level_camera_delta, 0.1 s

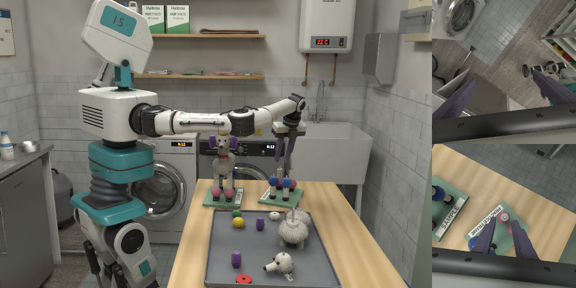R 280 458 1520, -9 94 32, 96 0 28, 36. L -484 184 2042, 0 100 0, 68 0 -73, 128. Base. Camera 621, 0 25 97, 100 -1 0

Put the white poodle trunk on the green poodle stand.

R505479462497529500516 L500500500 B500500500
